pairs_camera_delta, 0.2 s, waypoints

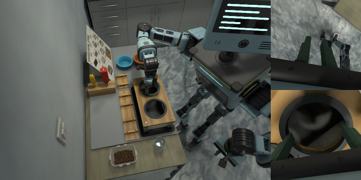R 92 -23 1107, 3 59 81, 33 -77 55, 99. L 385 303 768, 2 59 81, -52 -69 51, 22. Base. Camera 1858, -2 -59 -81

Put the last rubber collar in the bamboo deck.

R: position x=+0 y=-1 z=-2 rotation rx=+0.0 ry=+0.2 rz=-0.1 grip=+11 | L: position x=+0 y=+0 z=+0
